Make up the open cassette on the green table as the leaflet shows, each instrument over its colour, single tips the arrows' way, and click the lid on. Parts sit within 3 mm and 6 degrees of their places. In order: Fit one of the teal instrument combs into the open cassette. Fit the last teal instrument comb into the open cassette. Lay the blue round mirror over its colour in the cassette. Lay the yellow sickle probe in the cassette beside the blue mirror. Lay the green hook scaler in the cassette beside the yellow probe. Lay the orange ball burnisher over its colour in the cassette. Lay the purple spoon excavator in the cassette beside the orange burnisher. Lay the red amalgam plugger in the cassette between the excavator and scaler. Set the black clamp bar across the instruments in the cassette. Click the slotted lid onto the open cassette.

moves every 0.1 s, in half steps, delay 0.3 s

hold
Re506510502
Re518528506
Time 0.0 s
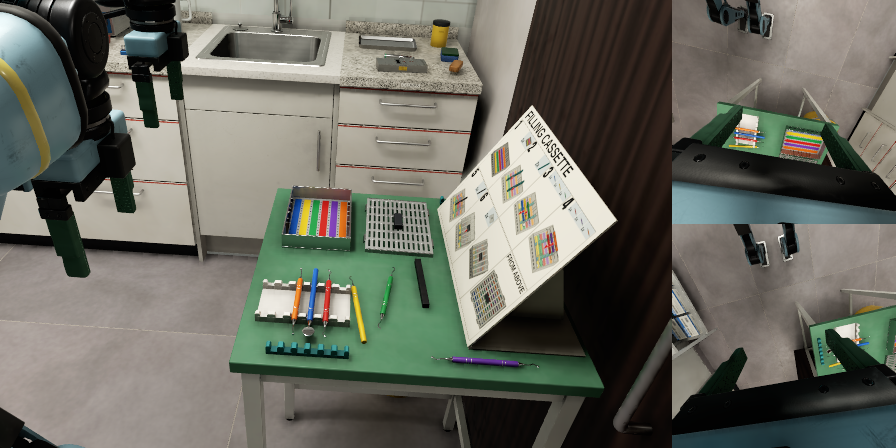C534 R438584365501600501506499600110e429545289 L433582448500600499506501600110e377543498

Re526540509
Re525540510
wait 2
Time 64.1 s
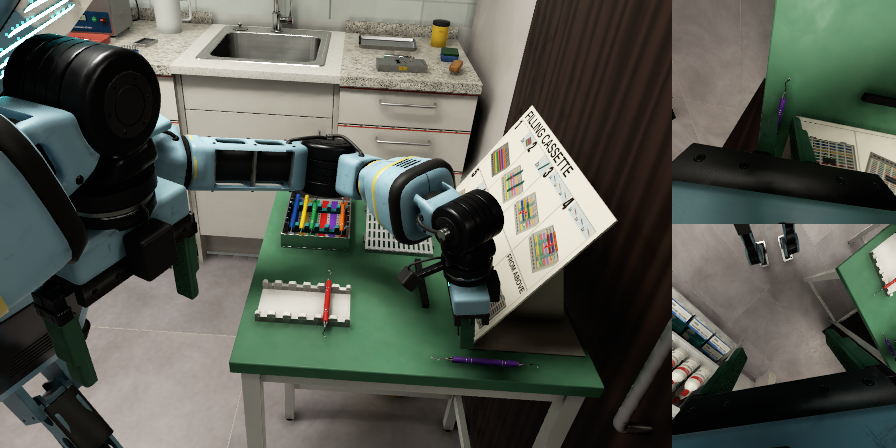C534 R459584331501600500547499588110e424553266 L555646388517599499507500600018e499604449

L521538495
L511532498
L504522498
L503512500
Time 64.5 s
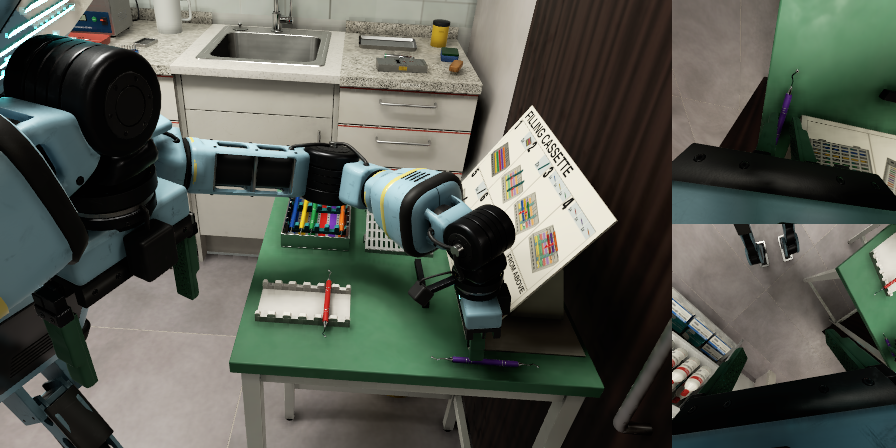C534 R459584331501600500547499588110e424553266 L560653387517599499504500600018e500606445

hold
hold
L500500500500500500482
hold
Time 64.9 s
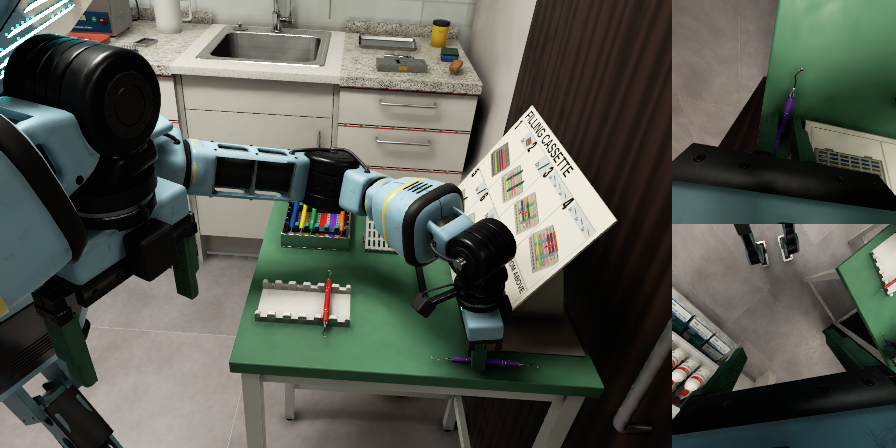C534 R459584331501600500547499588110e424553266 L561656387517598499505500600018e500607445

hold
hold
hold
hold
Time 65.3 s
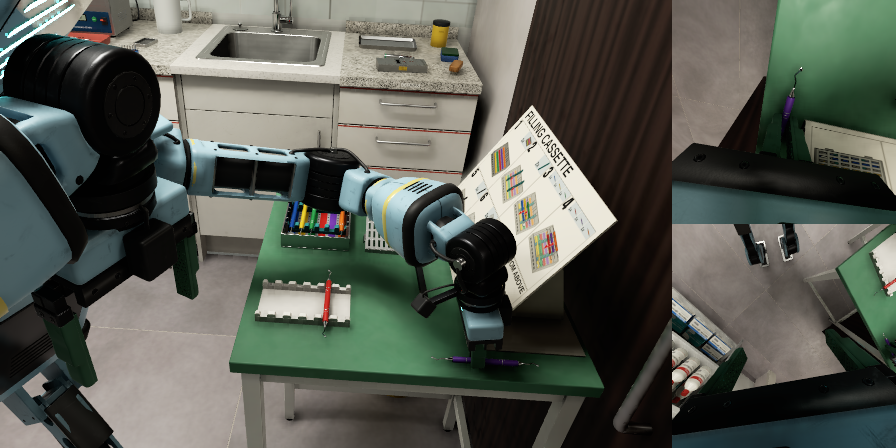C534 R459584331501600500547499588110e424553266 L561656387517598499505500600009e500607445

L500470500
L494440501
L472428502
L445438504
L415458508
L395480518500496500500
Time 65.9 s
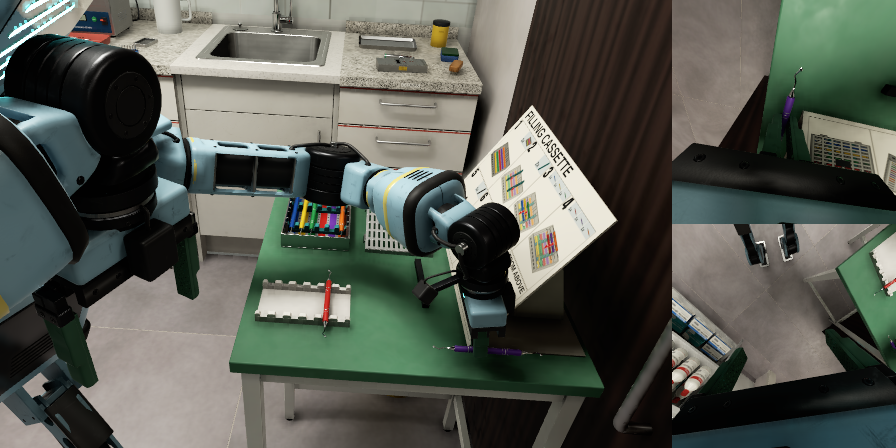C534 R459584331501600500547499588110e424553266 L559646387517598499505500600009e500604446

L397492546502478501500
L413494578500460503500
L433496602500448503500
L446498614499444502500
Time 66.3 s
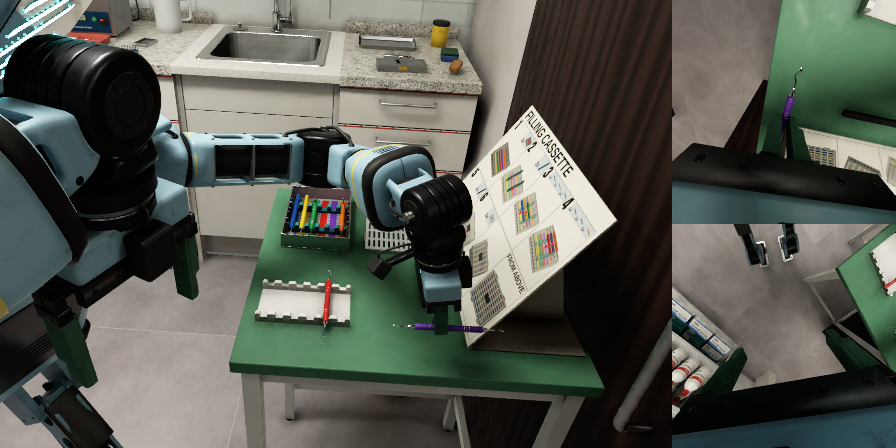C534 R459584331501600500547499588110e424553266 L539640391518598500498500600009e495602459

L454500617499444502500
L456502619502448501500
L456506619502452501500
L457508617500454500500
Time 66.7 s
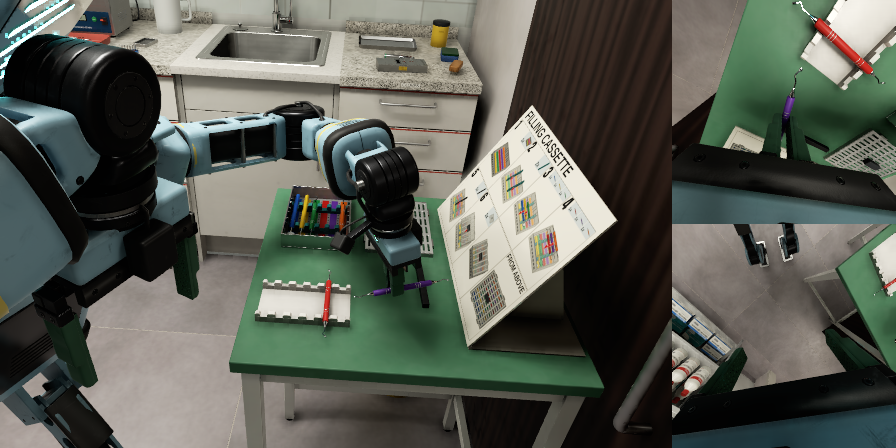C534 R459584331501600500547499588110e424553266 L526639414516599506460501592009e481597478

L455510616500448500500
L455512616500440500500
L455514616499434502500e411452534
L456514611499434502500e418460524
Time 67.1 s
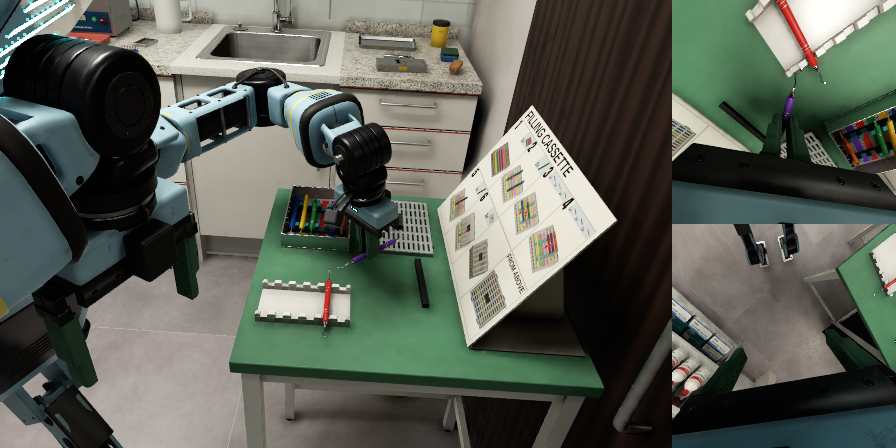C534 R459584331501600500547499588110e424553266 L517641440513598512430500571009e461585493

L460514602500442500500e425464517
L464514590502452501500e437470511
L471510573502462501500e452482507
L478508558500470500500e465486504
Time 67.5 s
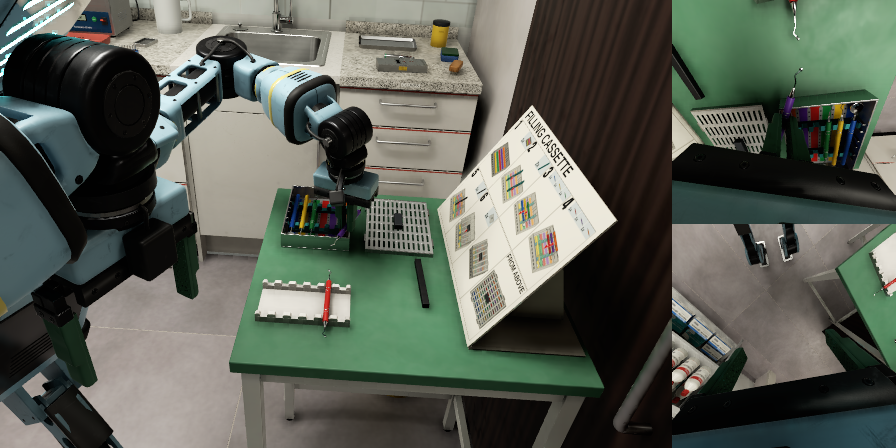C534 R459584331501600500547499588110e424553266 L507644463505599516405500531009e443576499

L485506538500480500500
L490504525500486500500
L496502512
hold
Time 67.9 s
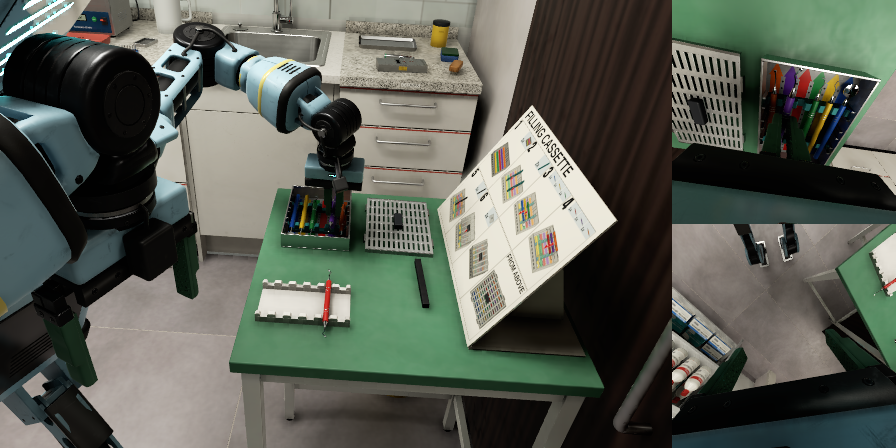C534 R459584331501600500547499588110e424553266 L502645476501599517400500509009e434572500

hold
hold
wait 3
L506514499
L510526500
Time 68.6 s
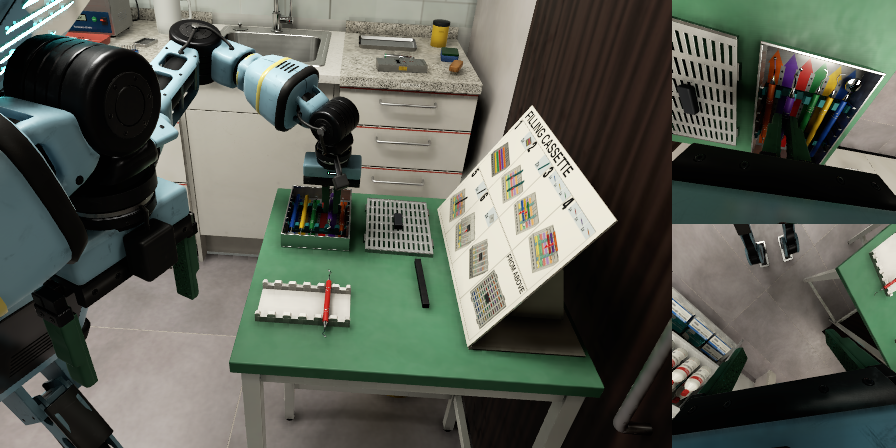C534 R459584331501600500547499588110e424553266 L502646478501599517400500506009e433572500

L507528500503500500500
L503522502
L500518500
L500516500
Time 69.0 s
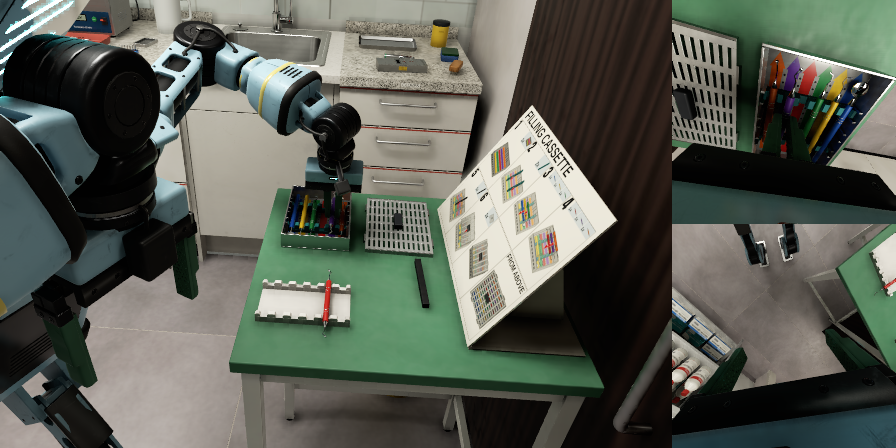C534 R459584331501600500547499588110e424553266 L503650478501598517400500506009e436573500

L500510500
hold
hold
L500500500
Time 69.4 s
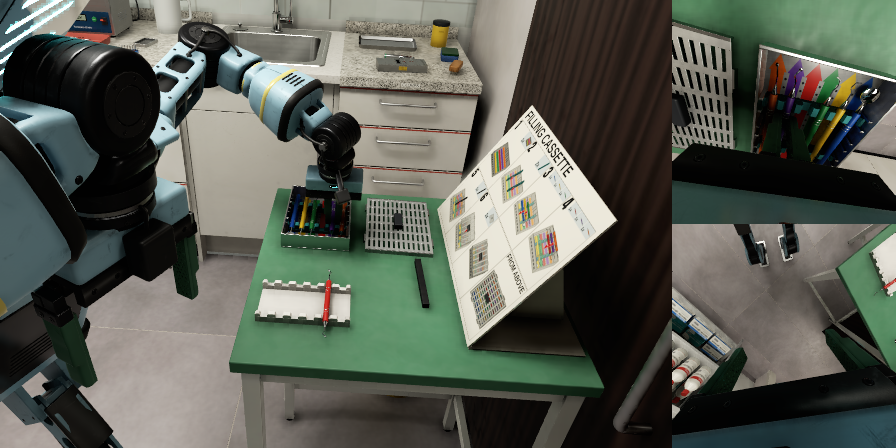C534 R459584331501600500547499588110e424553266 L503653478501598518400500506009e437573500

hold
hold
hold
L500500500500500500510
L500500500500500500504
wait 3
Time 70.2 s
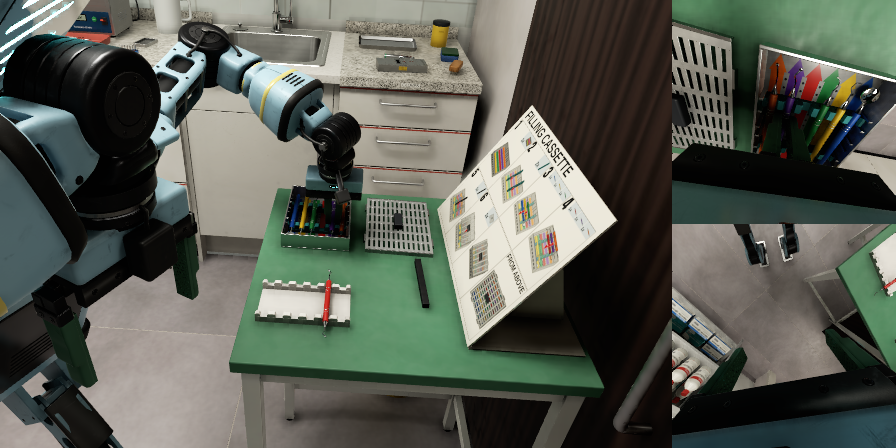C534 R459584331501600500547499588110e424553266 L503653478501598518400500506013e437573500

hold
L500502500
L499502502
L498494499
L500482497
L499460492
L499442482498500499523
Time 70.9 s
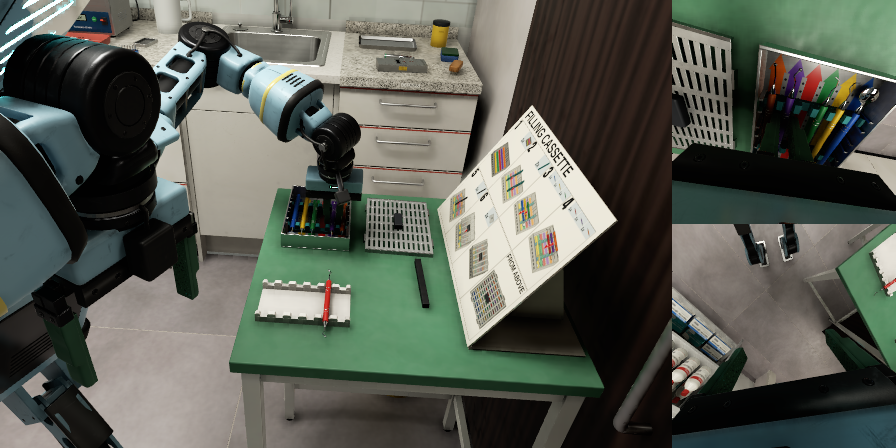C534 R459584331501600500547499588110e424553266 L503653478501598518400500506013e437573500

L498448449494500501500
L498468412492500501500e532518496
L499486386492500501500e550528497
L498494377492498501500e563532492
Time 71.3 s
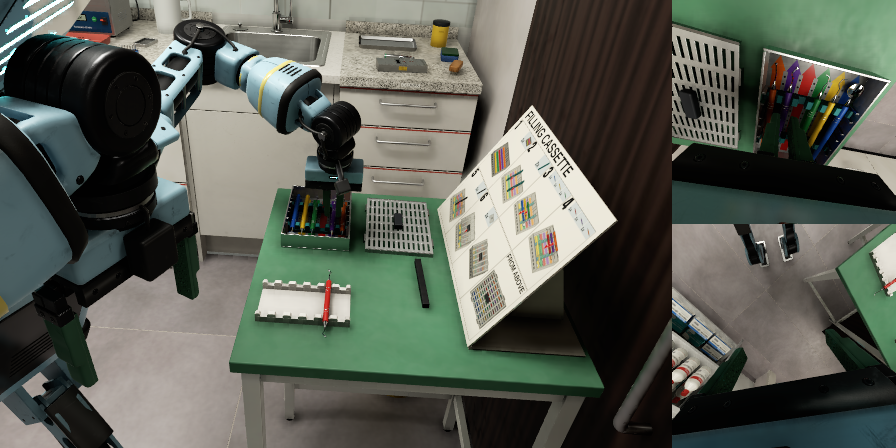C534 R459584331501600500547499588110e424553266 L503644475501599517400500506025e436571500

L496500376490498500500e575538483
L496504376490500500500
L497506382490500500500
L497508392489500502500
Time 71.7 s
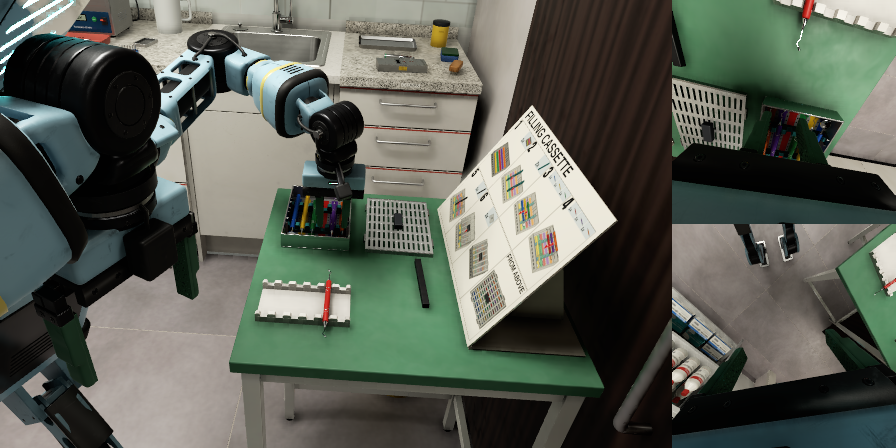C534 R459584331501600500547499588110e424553266 L502641450500599511400500505036e449578498

L498508407490500500500
L499506427493500500500
L499504450494500501500
L499504467
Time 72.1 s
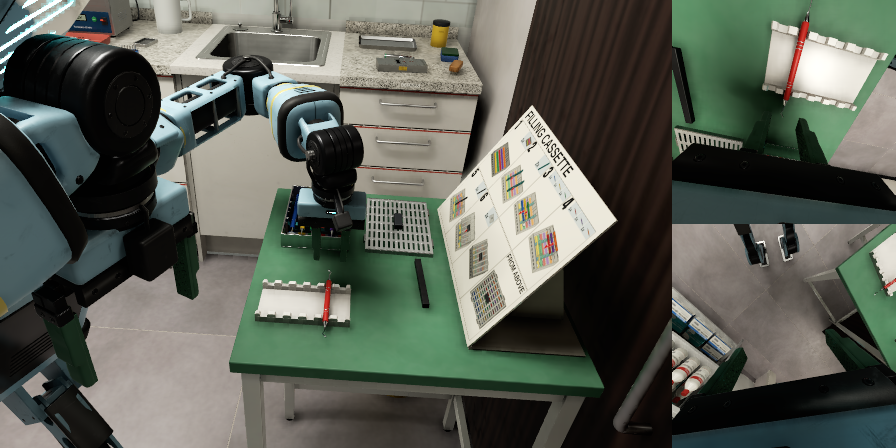C534 R459584331501600500547499588110e424553266 L501642426500600503400500505036e465587491

L501502486
L501502496
L500500500
hold
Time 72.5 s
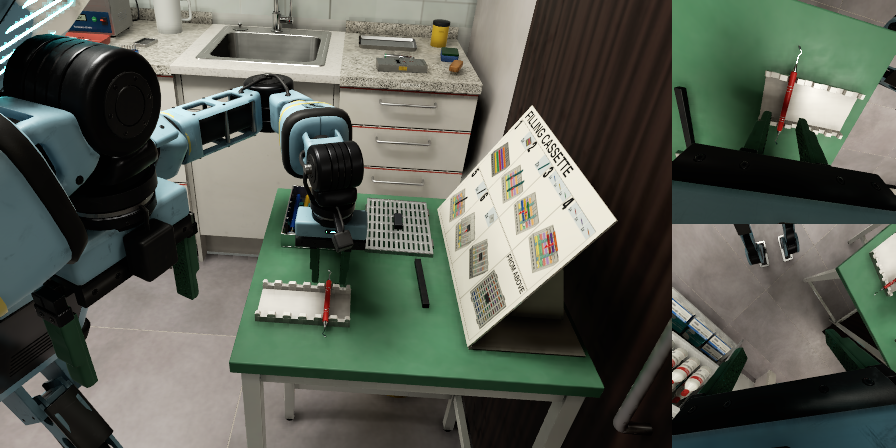C534 R459584331501600500547499588110e424553266 L501643416500600500400500505036e471591487

hold
hold
L500518497500500500482
L499534492500502500500
L499540492
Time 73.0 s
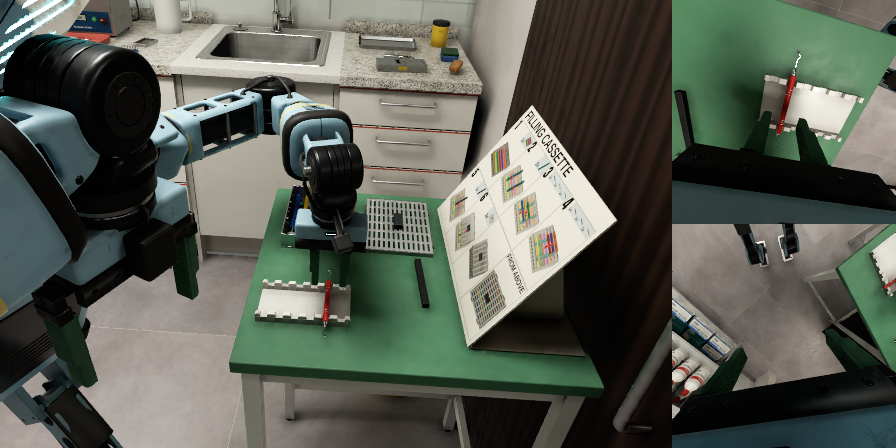C534 R459584331501600500547499588110e424553266 L501643416500600500400500505036e471591487

L499536494
L498530499
L500520500
L502510501
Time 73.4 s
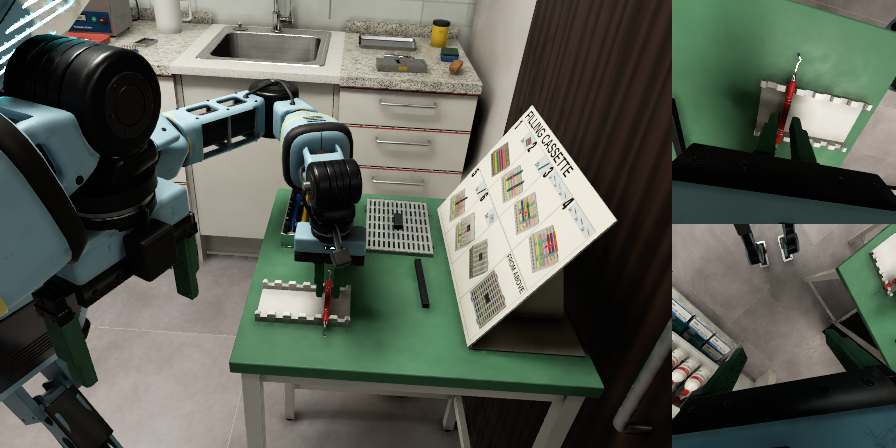C534 R459584331501600500547499588110e424553266 L501650415500600500400500506018e472593486

hold
L500500500
L500500500500500500482
hold
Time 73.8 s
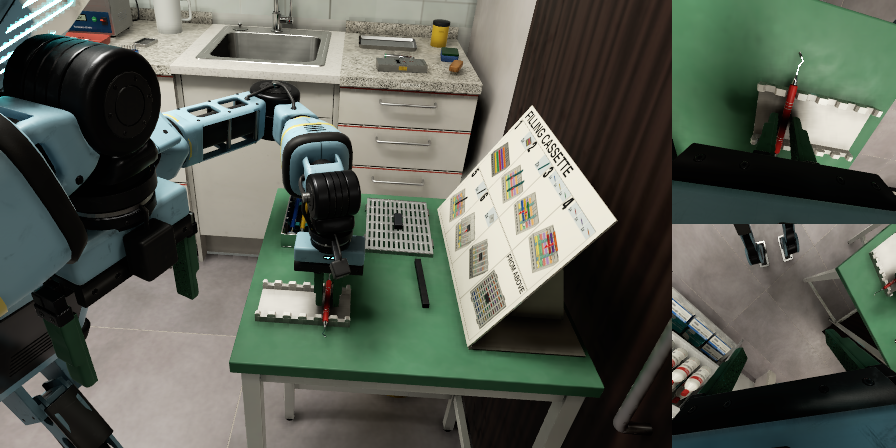C534 R459584331501600500547499588110e424553266 L501653415500600500400500506018e472594486

hold
hold
hold
hold
L498470499
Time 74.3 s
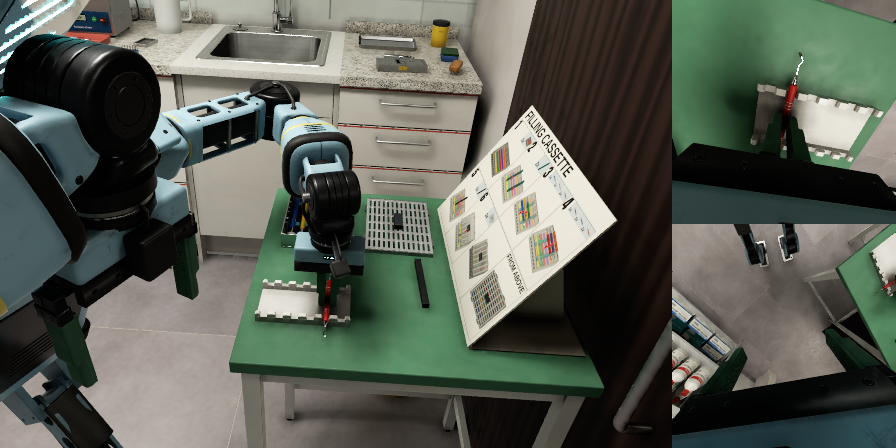C534 R459584331501600500547499588110e424553266 L501653415500600500400500506009e472594486

L498442506
L498440533
L496456566
L495474595
L495486612e395440549
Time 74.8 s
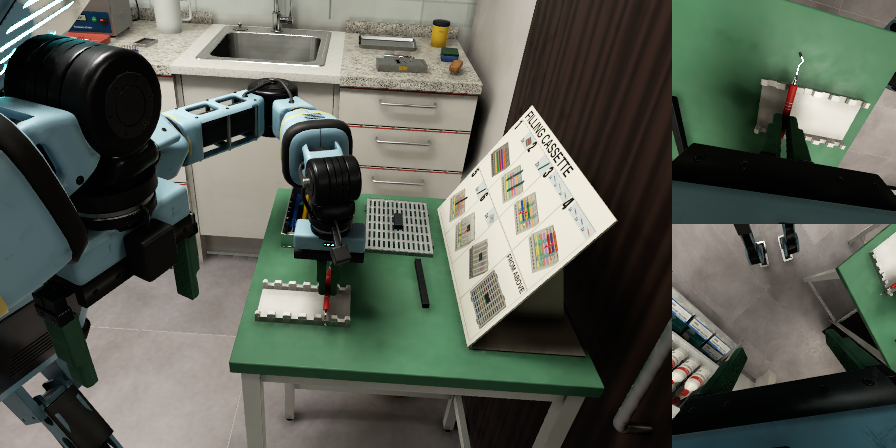C534 R459584331501600500547499588110e424553266 L501644417500600500400500506009e469590488

L494498620e392446540
L494504620e401458527
L494510617
L495512615
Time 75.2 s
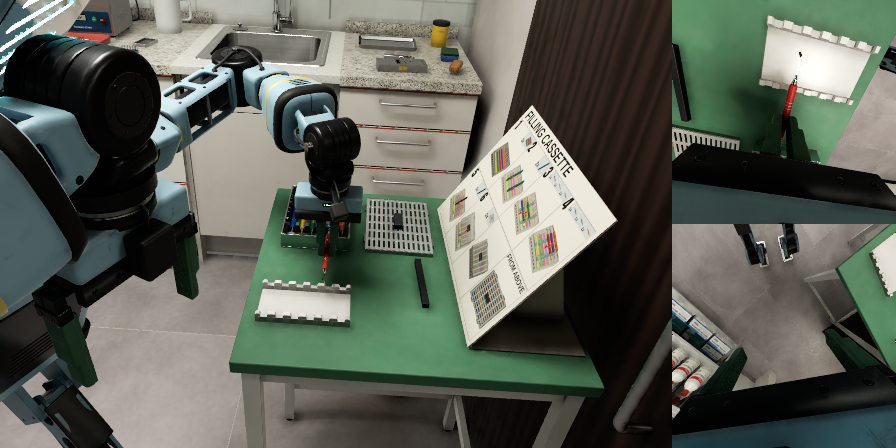C534 R459584331501600500547499588110e424553266 L500641440500600500400500506009e449578498

L496514611
L497514599
L497514582e466496502
L498512563
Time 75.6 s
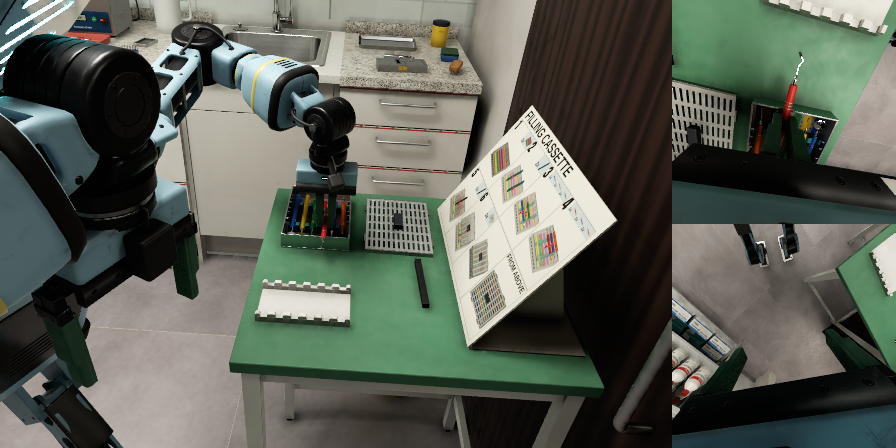C534 R459584331501600500547499588110e424553266 L499643465500600500400500506009e432571500

L497508545
L499506529
L499502514
hold
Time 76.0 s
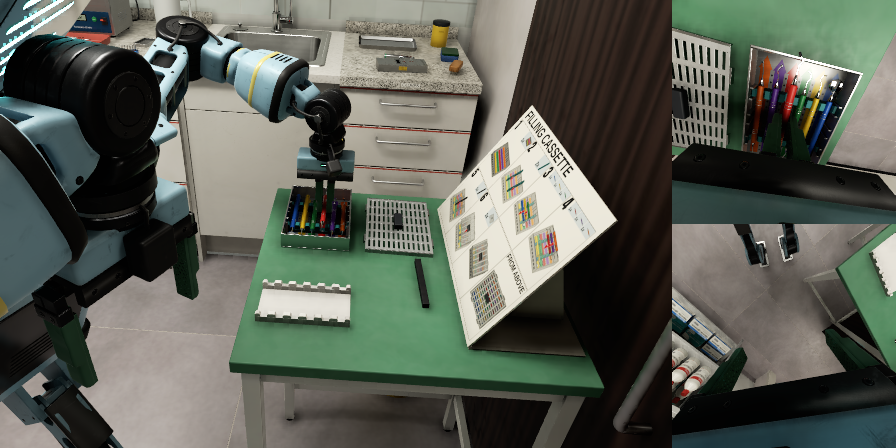C534 R459584331501600500547499588110e424553266 L498646479500600500400500506009e427570500

hold
hold
hold
hold
hold
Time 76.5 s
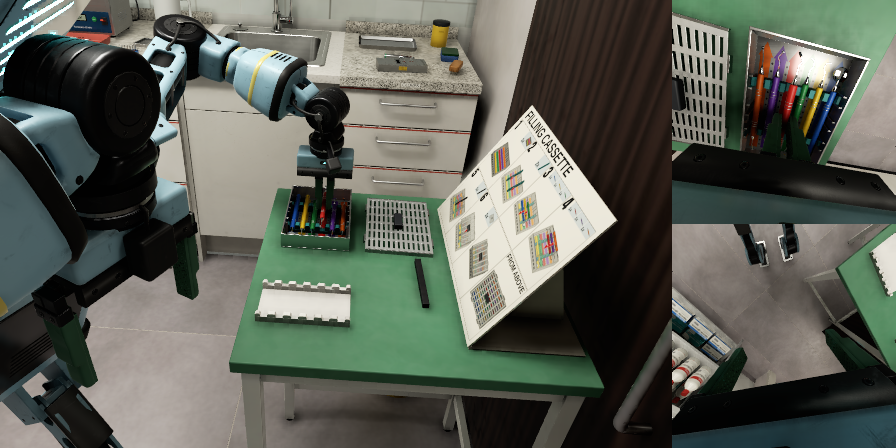C534 R459584331501600500547499588110e424553266 L498646481500600501400500506009e426570500

L500516500
L502528501
L502528501
L500522500
L501518498
L501516498
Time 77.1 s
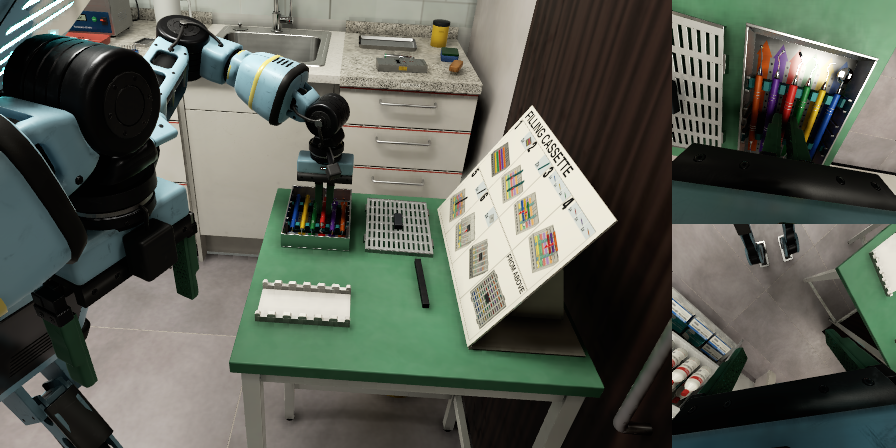C534 R459584331501600500547499588110e424553266 L498650481500600501400500506009e427571500

L500510500
hold
hold
L500502500498500499510
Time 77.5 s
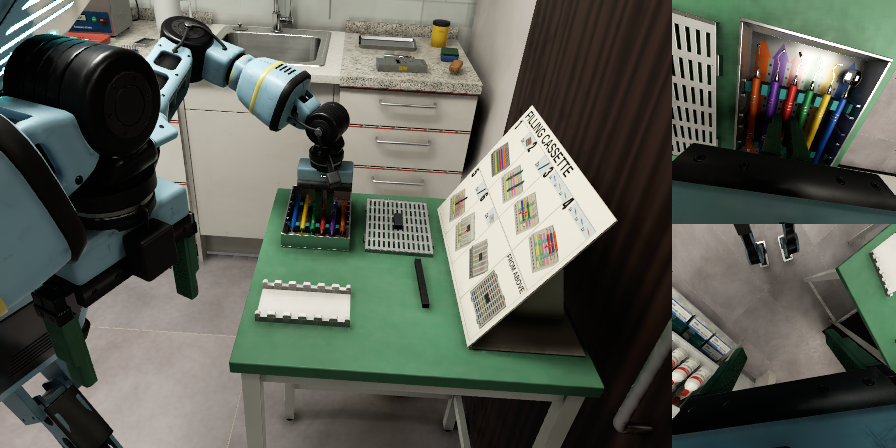C534 R459584331501600500547499588110e424553266 L498653481500600500400500506009e429571500

hold
L500502500500500500500
hold
hold
L502500501500500500497
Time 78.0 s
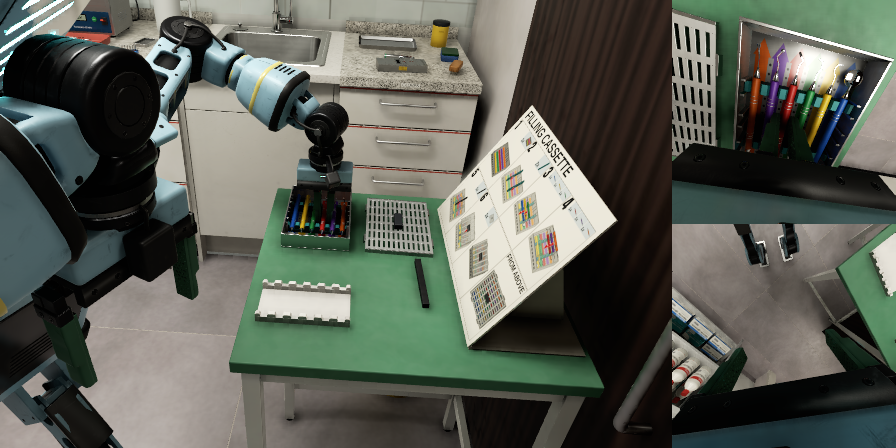C534 R459584331501600500547499588110e424553266 L498654481500600500400500506014e428571501

hold
hold
hold
L498492499
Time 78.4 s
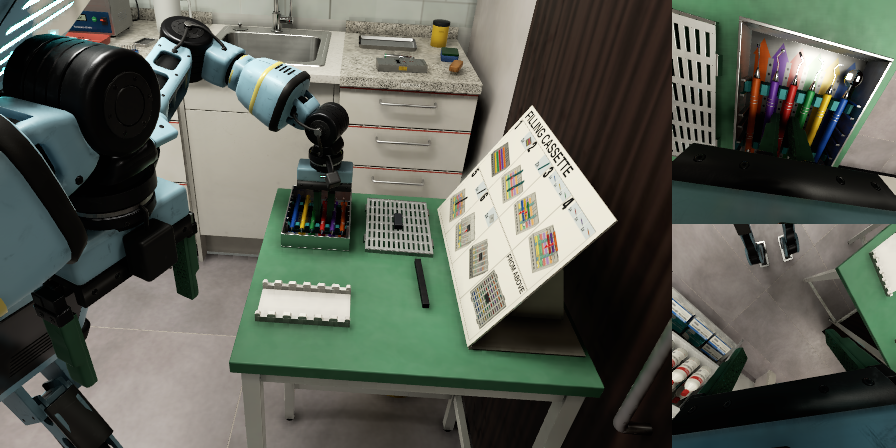C534 R459584331501600500547499588110e424553266 L498654481500600500400500506011e428571501

L498482499
L500460500e487498501
L504444495500500500529e490498500
L527448473e520504500
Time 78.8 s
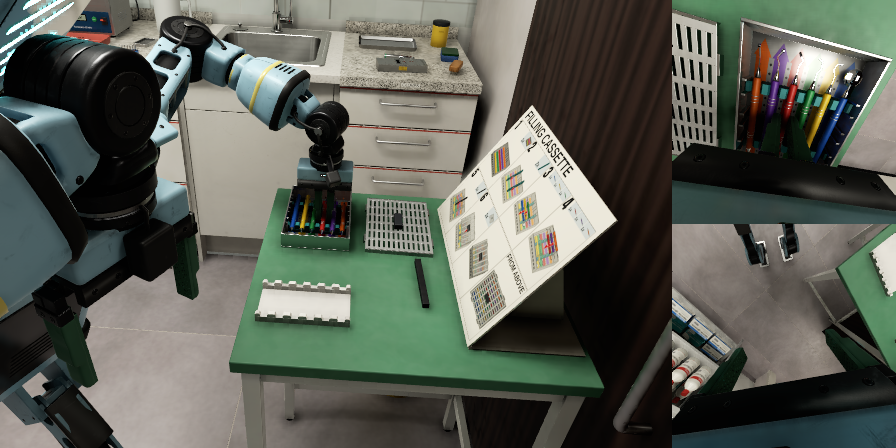C534 R459584331501600500547499588110e424553266 L498652481500600500400500506011e428570500

L552466446500498500500e558516498
L572482429e586528494
L582492421e602538485
L583498417500498500500e604548479
